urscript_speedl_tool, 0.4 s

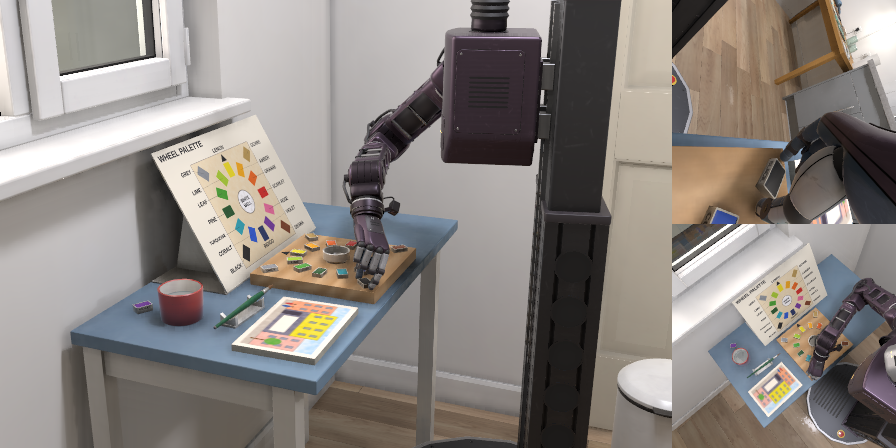R 53 584 1436, -30 95 -13, 39 0 -92, 27, tips 13 12 105, 13 66 105, 6 37 61, -8 34 53, -18 33 47. Base. Camera 623, 0 31 95, 100 1 0

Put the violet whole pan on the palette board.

speedl(in_tool([-0.019, -0.002, -0.055, 0.00, 0.00, 0.00]), a=5)
rq_move(168)
set_thumb([0.000, 0.000, 0.000])
set_index([0.000, 0.000, 0.000])
set_middle([0.000, 0.000, 0.000])
set_ring([0.000, 0.000, 0.002])
set_little([0.002, -0.001, 0.003])
set_base([0.000, 0.000, 0.000])
